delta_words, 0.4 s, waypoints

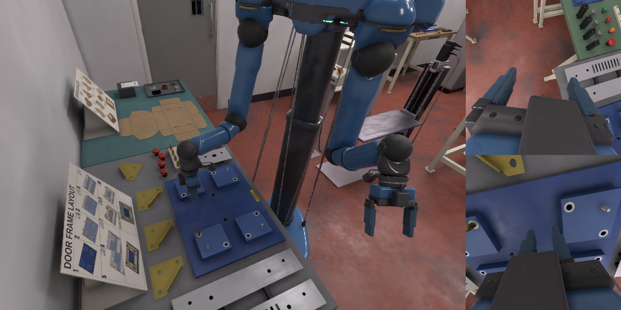R -142 771 667, 0 100 -1, -41 1 91, 30. L 437 573 379, -1 81 -59, -100 0 1, 94. Base. Camera 861, 2 64 77, 100 -3 0

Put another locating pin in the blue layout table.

R left 36 down 1 away 143 tipaway 0 L right 0 B500500500
